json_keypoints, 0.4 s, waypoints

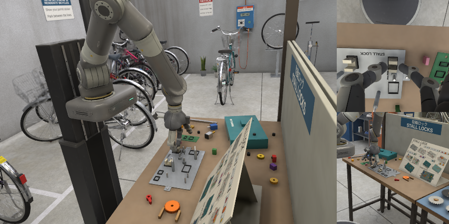R 388 81 40, -6 0 -100, -12 99 1, 25, tips 0 -25 176, 30 125 157, 0 23 178, -30 123 158. Base. Camera 857 -758 599, -47 80 -38, 88 47 -10
{"arm": {"points": [395.2, 80.8, 159.5, 390.5, 58.6, 39.5, 384.9, 103.6, 40.0], "thumb": [0.0, -25.2, 175.9], "index": [30.3, 124.6, 157.1], "middle": [0.0, 23.4, 178.4], "ring": [-30.3, 123.3, 158.3]}, "base": [0.0, 0.0, 0.000]}

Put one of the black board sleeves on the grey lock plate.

{"arm": {"points": [394.9, 92.0, 189.5, 390.2, 69.5, 69.5, 384.6, 115.1, 70.0], "thumb": [0.0, -26.2, 175.8], "index": [30.3, 123.7, 157.3], "middle": [0.0, 23.6, 178.3], "ring": [-30.3, 125.0, 156.6]}, "base": [0.1, 0.0, 0.000]}
